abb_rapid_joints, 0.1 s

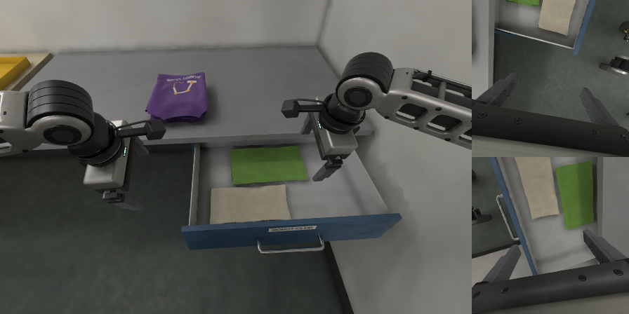R joints 68 46 -73 111 65 -87 -34, 458 -170 962, 25 5 -97, 96 9 25, 108. L joints 77 59 -87 128 67 -79 -16, 388 196 963, 26 -5 -96, -96 -8 -26, 107. Torso joints 463. Base. Head 0 49. Camera 116 0 1333, 66 0 -75, 0 -100 0
T_ROB_R: MoveAbsJ [68.0,46.1,-73.4,110.9,65.0,-86.6,-33.6], vmax, fine, tool0;
T_ROB_R: g_MoveTo 108.2;
T_ROB_L: MoveAbsJ [76.7,59.5,-86.9,128.2,66.6,-79.4,-15.8], vmax, fine, tool0;
T_ROB_L: g_MoveTo 107.4;
Set_torso [462.6];
Set_base [0.0,0.0,0.0];
Set_head [0.0,48.7];

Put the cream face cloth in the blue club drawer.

T_ROB_R: MoveAbsJ [68.1,46.2,-73.4,111.1,65.0,-86.7,-33.5], vmax, fine, tool0;
T_ROB_L: MoveAbsJ [76.8,59.5,-86.9,128.4,66.6,-79.5,-15.7], vmax, fine, tool0;
Set_base [2.6,0.0,0.0];
Set_head [-0.1,48.6];
